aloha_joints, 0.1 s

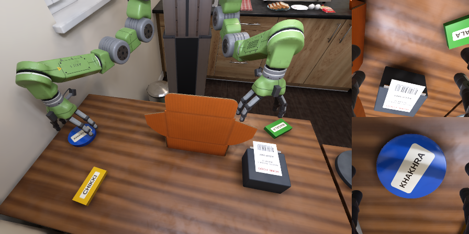R joints 27 11 60 38 127 139 16, 530 -428 62, 0 0 -100, 12 99 0, 126, tips 19 -74 147, 18 74 147, -18 74 146, -18 -74 146. L joints 12 -23 83 65 112 158 19, 481 281 130, 15 3 -99, -16 99 0, 120, tips 19 68 146, 18 -68 147, -18 -68 147, -18 68 147. Torso joints 693. Base. Camera 905 32 597, -64 -8 -76, -8 100 -4
[0.212, -0.398, 1.448, 1.138, 1.954, 2.751, 0.333, 0.95, 0.019, 0.068, 0.146, 0.018, -0.068, 0.147, -0.018, -0.068, 0.147, -0.018, 0.068, 0.147, 0.473, 0.189, 1.039, 0.668, 2.212, 2.425, 0.285, 1.00, 0.019, -0.074, 0.147, 0.018, 0.074, 0.147, -0.018, 0.074, 0.146, -0.018, -0.074, 0.146, 0.693, 0.000, 0.000, 0.000]

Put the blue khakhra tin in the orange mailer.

[0.211, -0.394, 1.446, 1.135, 1.954, 2.750, 0.335, 0.95, 0.019, 0.068, 0.147, 0.018, -0.068, 0.147, -0.018, -0.069, 0.147, -0.018, 0.068, 0.147, 0.469, 0.188, 0.981, 0.698, 2.249, 2.372, 0.327, 1.00, 0.019, -0.071, 0.147, 0.018, 0.071, 0.147, -0.018, 0.071, 0.147, -0.018, -0.070, 0.146, 0.693, 0.000, 0.000, 0.000]
